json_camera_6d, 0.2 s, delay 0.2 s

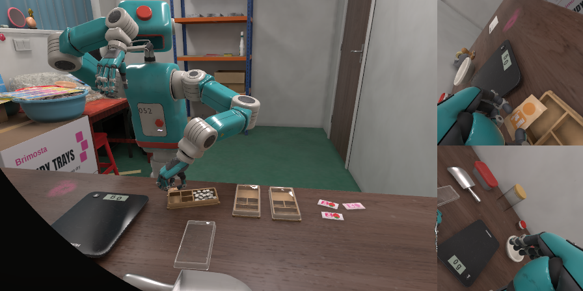R -239 -136 658, 1 93 36, -17 35 -92, 63, tips 10 -8 81, 14 69 82, 3 70 83, -8 70 80, -19 69 68. L -115 111 685, 4 93 36, 98 -11 17, 12, tips 11 -14 72, 11 -44 73, 4 -29 45, -7 -27 40, -14 -27 36. Camera 388, -1 -94 -35
{"right": {"position": [-0.239, -0.136, 0.658], "rotation": [0.986, 0.049, -0.162, -0.169, 0.353, -0.920], "gripper": 0.063, "thumb": [0.010, -0.008, 0.081], "index": [0.014, 0.069, 0.082], "middle": [0.003, 0.070, 0.083], "ring": [-0.008, 0.070, 0.080], "little": [-0.019, 0.069, 0.068]}, "left": {"position": [-0.115, 0.111, 0.685], "rotation": [-0.200, -0.343, 0.918, 0.979, -0.109, 0.173], "gripper": 0.012, "thumb": [0.011, -0.014, 0.072], "index": [0.011, -0.044, 0.073], "middle": [0.004, -0.029, 0.045], "ring": [-0.007, -0.027, 0.040], "little": [-0.014, -0.027, 0.036]}}

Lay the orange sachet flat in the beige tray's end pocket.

{"right": {"position": [-0.239, -0.136, 0.658], "rotation": [0.986, 0.049, -0.162, -0.169, 0.351, -0.921], "gripper": 0.063, "thumb": [0.010, -0.008, 0.081], "index": [0.014, 0.069, 0.082], "middle": [0.003, 0.070, 0.083], "ring": [-0.008, 0.070, 0.080], "little": [-0.019, 0.069, 0.068]}, "left": {"position": [-0.113, 0.109, 0.691], "rotation": [-0.102, -0.335, 0.937, 0.994, -0.071, 0.083], "gripper": 0.000, "thumb": [0.011, -0.018, 0.071], "index": [0.011, -0.040, 0.071], "middle": [0.004, -0.029, 0.045], "ring": [-0.007, -0.027, 0.040], "little": [-0.014, -0.027, 0.036]}}
